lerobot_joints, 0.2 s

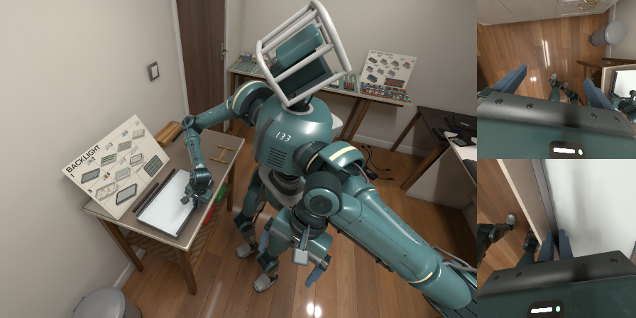R joints 51 36 -85 115 46 -94 41, 354 -134 46, 11 -14 -98, 60 -78 18, 11. L joints 110 84 -75 136 -76 109 -104, 302 331 386, 22 10 -97, 38 -92 0, 110. Torso joints 489. Base. Camera 512 431 884, -39 -61 -69, -87 49 5
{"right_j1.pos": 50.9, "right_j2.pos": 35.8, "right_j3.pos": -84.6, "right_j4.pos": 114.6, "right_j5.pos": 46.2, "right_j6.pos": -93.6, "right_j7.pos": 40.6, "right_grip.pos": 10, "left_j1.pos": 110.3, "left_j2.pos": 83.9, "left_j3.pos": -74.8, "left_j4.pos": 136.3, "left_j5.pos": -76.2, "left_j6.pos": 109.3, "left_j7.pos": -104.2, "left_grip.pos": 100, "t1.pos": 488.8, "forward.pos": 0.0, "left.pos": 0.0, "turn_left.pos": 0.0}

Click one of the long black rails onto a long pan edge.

{"right_j1.pos": 50.1, "right_j2.pos": 38.2, "right_j3.pos": -82.1, "right_j4.pos": 113.6, "right_j5.pos": 51.1, "right_j6.pos": -89.3, "right_j7.pos": 36.8, "right_grip.pos": 0, "left_j1.pos": 110.3, "left_j2.pos": 83.8, "left_j3.pos": -74.8, "left_j4.pos": 136.3, "left_j5.pos": -76.1, "left_j6.pos": 109.3, "left_j7.pos": -104.2, "left_grip.pos": 100, "t1.pos": 488.8, "forward.pos": 0.0, "left.pos": 0.0, "turn_left.pos": 0.0}
